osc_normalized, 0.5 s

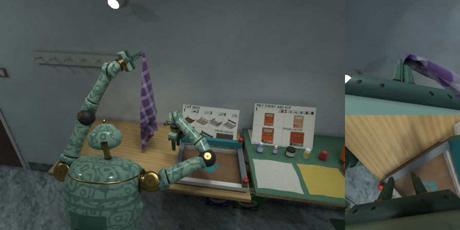R 457 -323 978, -1 -1 -100, 94 -35 0, 46. L 599 -84 1511, 79 -56 25, 5 -36 -93, 2. Base. Camera -599 -469 1834, 85 14 -51, 16 -99 0

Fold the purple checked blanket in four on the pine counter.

[-0.001, -0.002, 0.000, 0.000, 0.000, 0.000, 0.17, -0.021, 0.026, -0.031, -0.020, 0.022, -0.042, 1.00, 0.000, 0.000, 0.000]
